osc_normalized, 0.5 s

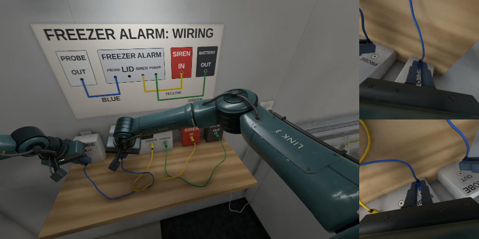R 549 118 64, 40 28 -87, -1 95 31, 11. L 547 251 64, 41 -20 -89, -1 97 -22, 11. Base. Camera 116 -20 496, 81 -19 -56, -22 -97 0

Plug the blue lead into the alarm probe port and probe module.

[0.066, -0.018, 0.000, -0.001, -0.006, -0.001, 0.99, 0.065, 0.016, -0.002, 0.000, 0.000, 0.000, 1.00, 0.000, 0.000, 0.000]
